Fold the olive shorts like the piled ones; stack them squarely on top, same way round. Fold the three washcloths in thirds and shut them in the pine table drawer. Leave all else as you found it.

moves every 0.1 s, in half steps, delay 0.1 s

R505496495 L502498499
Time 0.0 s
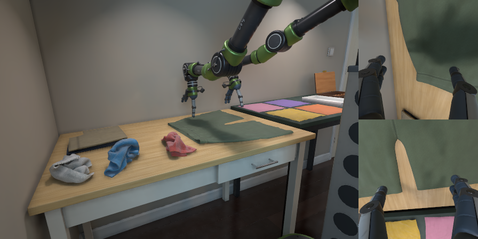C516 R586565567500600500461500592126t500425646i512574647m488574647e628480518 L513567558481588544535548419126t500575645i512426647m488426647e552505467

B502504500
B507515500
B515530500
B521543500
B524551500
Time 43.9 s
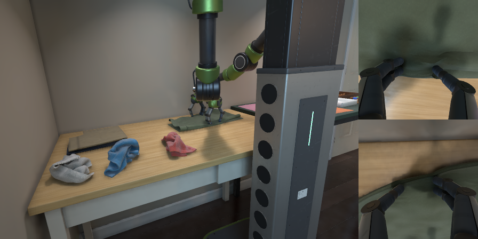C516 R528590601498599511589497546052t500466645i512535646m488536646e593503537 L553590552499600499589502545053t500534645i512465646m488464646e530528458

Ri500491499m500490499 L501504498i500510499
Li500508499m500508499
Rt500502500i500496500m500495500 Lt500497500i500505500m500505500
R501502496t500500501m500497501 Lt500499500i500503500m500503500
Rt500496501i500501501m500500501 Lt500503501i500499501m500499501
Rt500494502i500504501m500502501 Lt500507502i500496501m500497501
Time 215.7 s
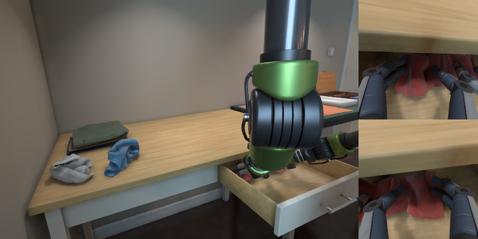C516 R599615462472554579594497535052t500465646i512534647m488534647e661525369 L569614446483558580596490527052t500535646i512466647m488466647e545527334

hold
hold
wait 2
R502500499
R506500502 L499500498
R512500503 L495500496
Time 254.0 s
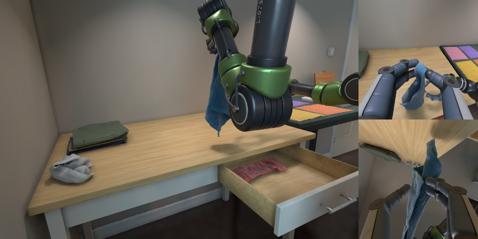C516 R557545477415536461551533420030t500476645i512523647m488523646e644527404 L541489469488544589599496515000t500506641i512493644m488494644e545527358

R479502486
R488500492496500499500
hold
hold
hold
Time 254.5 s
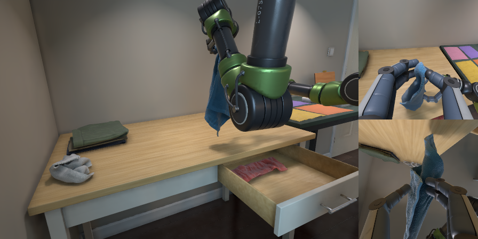C516 R554546475416536460551531420030t500476645i512523647m488523647e644527404 L541489469488544589599496515000t500506641i512493644m488494644e545527358

hold
hold
hold
hold
hold
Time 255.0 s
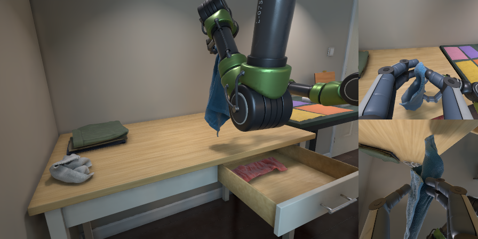C516 R554546475416536460551530420030t500476645i512523647m488523646e644527404 L541489469488544589599496515000t500506641i512493644m488494644e545527358

Ri500499500m500499500
Rt500502500i500498500
Rt500508498i500494499m500494499
Rt500503499i500498499m500498499
Rt500508497i500494498m500493498
Rt500499501i500500501m500500501
Rt500505499i500496499m500496499
Rt500498502i500501501m500501501
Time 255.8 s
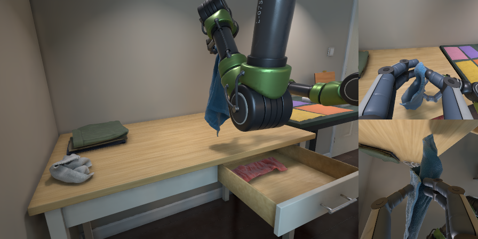C516 R554546475416536460551530420017t500483644i512517646m488517646e644527404 L541489469488544589599496515000t500506641i512493644m488494644e545527358

Rt500504499i500496499m500496499
R501500496t500500502i500499501m500498501
Rt500504499i500497499m500497499
Rt500511496i500491497m500492497
Rt500501500i500499500m500500501
Rt500501500i500499500m500499500
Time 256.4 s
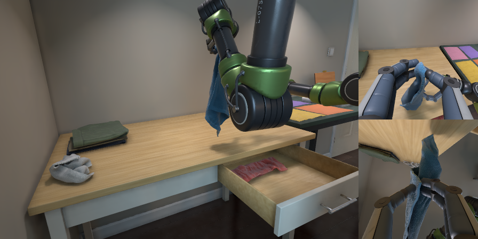C516 R554546475416536460551530420004t500490642i512511644m488512644e644527404 L541489469488544589599496515000t500506641i512493644m488494644e545527358

Rt500501500i500499500m500498500
Rt500508497i500494498m500493498
Rt500510496i500492498m500492498
R503498497t500515492i500487495m500487495
Rt500516492i500487495m500486494
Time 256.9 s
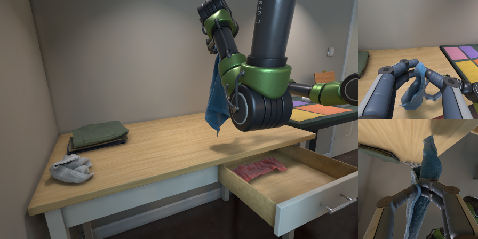C516 R554546475416536460551530420000t500493642i512508644m488509644e644527404 L541489469488544589599496515000t500506641i512493644m488494644e545527358

Rt500518490i500486493m500485493
Ri500485493m500485493
Rt500518490
hold
Rm500484493
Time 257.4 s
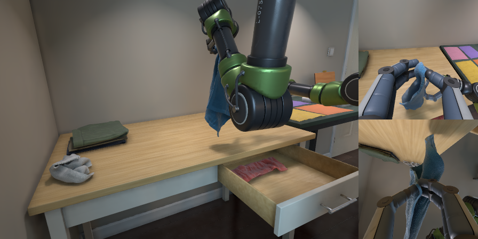C516 R554546475416536460551530420000t500493642i512508644m488509644e644527404 L541489469488544589599496515000t500506641i512493644m488494644e545527358

hold
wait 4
R499498498
hold
hold
hold
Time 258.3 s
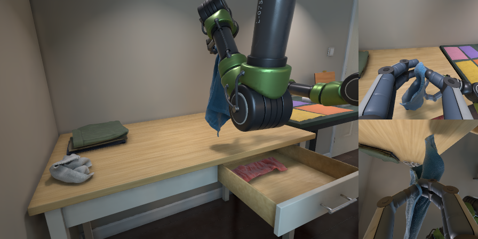C516 R554546475416536460551530420000t500493642i512508644m488509644e644527404 L541489469488544589599496515000t500506641i512493644m488494644e545527358

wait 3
R506496502 L498500499
R509494507 L496502501
R515490514502502499500 L493504504501500498500
R517488519507502498500 L490504506499500496500
R523484523514502496500 L487506509498498493500
R526482526519500493500 L487506511497498489500
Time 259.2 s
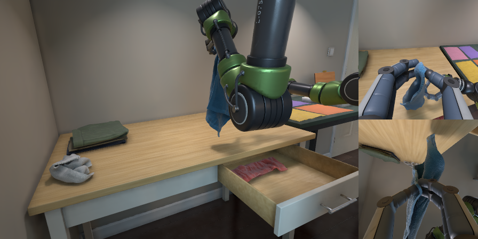C516 R556544478416538462551532420000t500493642i512508644m488508644e644527405 L540490470489544589599494515000t500506641i512493644m488494644e545527359

R529478531525500491500 L484508512494496484500
R530478535530500488500 L484510514495496482500
R533476538533502486500 L483512518493496479500
R533476538533502486500 L482514520493496479500
R533474538533502486500 L483516522494496478500
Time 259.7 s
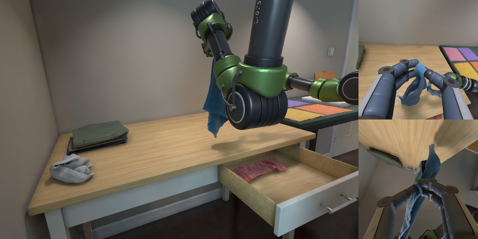C516 R562541484419549469553542426000t500493642i512508644m488508644e644526407 L537492473492548587597485517000t500506641i512493644m488494644e543527361

R532474540535500487500 L484518520494494478500
R532474542535500487500 L485520523494494478500
R532474542535500487500 L485520523493494479500i500514494
R532474542535502487500 L487522525493496479500
R530474542535502487500 L489524526493496479500
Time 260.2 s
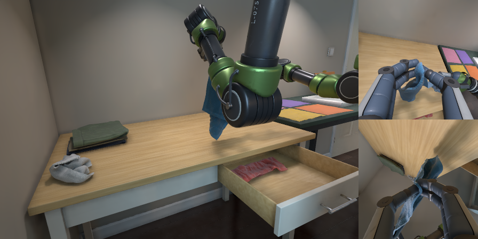C516 R568537493423562483557552436000t500493642i512507644m488508644e644526410 L534496478496553585593472522000t500506641i512493644m488494644e542526364

R528474541535502487500 L490526528494496478500
R527474543533502484500 L492526529494496478500
R527474543533502484500 L491528531494496478500
R527474545535502485500 L493530531493496479500
R525476544535502487500 L493532533493496479500
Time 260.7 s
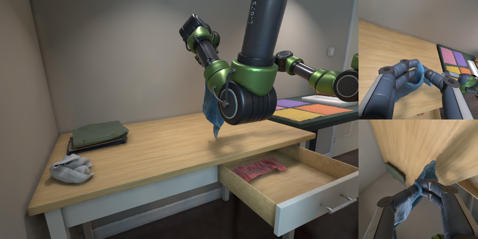C516 R573532502430571499562560449000t500493642i512507644m488508644e644525413 L532502484502557582588459526000t500506641i512493644m488494644e540525367

R525474544535500487500 L495532534493496479500
R523474544535500487500 L496532536494494478500
R522474546535502487500 L498534537494494478500
R522476546535502487500 L498536537494494478500
R522476546535502487500 L499538539493496479500
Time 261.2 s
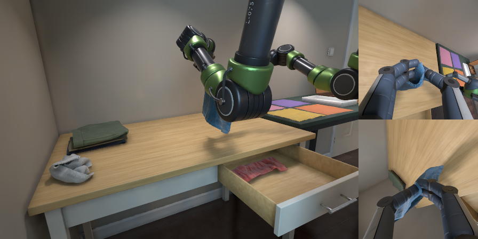C516 R578528511436575516567564463000t500494642i512507644m488508644e644524416 L531509491508560579580449531000t500506641i512494644m488494644e539524370

R521476545535502487500 L501538540493496479500
R520476547535502487500 L503538542493496479500
R517476544533502486500 L504536538495496480500
R516480540529502487500 L502534536495496482500
R514482533524500490500 L502530530496496484500
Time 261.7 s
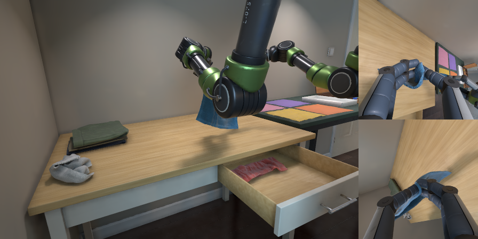C516 R582523522444575536573565478000t500494642i512507644m488508644e644523419 L531517500515562577571439535000t500506641i512494644m488494644e538523374

R511486528521500491500 L503526526496496486500
R509488521516500494500 L503518519
R506490514514500496500 L502514515498498493500
R506494508 L500508508499500496500
R503496503
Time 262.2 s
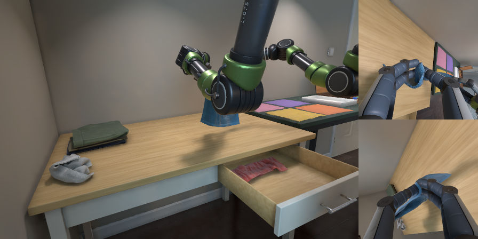C516 R584521527447573543575564485000t500494642i512507644m488508644e644523420 L532521504518563576566435538000t500506641i512494644m488494644e538522377

hold
hold
hold
hold
hold
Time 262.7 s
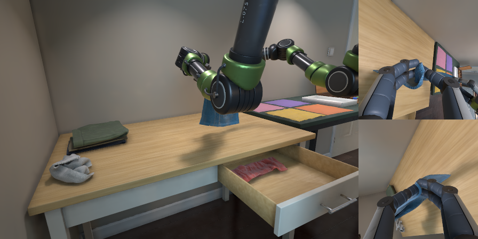C516 R584521527447573544576564485000t500494642i512507644m488508644e644523420 L532521505519563576565435538000t500506641i512494644m488494644e537522377

hold
hold
hold
hold
hold
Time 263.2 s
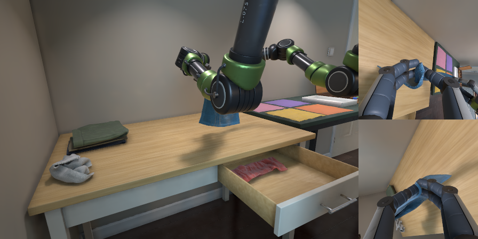C516 R584521527447573544576564485000t500494642i512507644m488508644e644523420 L532521505519563576565435538000t500506641i512494644m488494644e537522377

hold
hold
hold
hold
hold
